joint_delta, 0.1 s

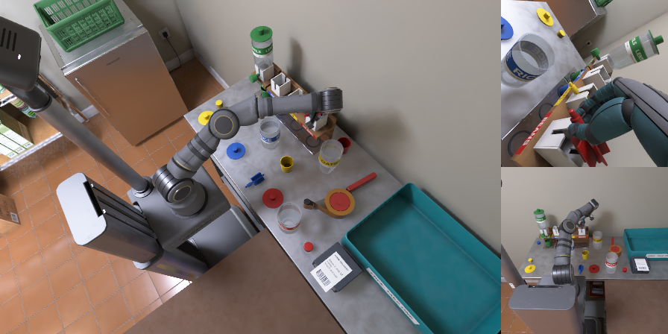R joints -6 58 -57 49 -97 -101 57, 591 -49 243, 19 0 -98, 2 100 0, 9, tips 13 27 104, 17 49 105, 3 48 105. Torso joints 586. Base. Camera 133 -492 1082, 17 42 -89, 81 -58 -12

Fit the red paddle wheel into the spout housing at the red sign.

R477489500562501522399491t501514496i500492497m501494497 B500500500
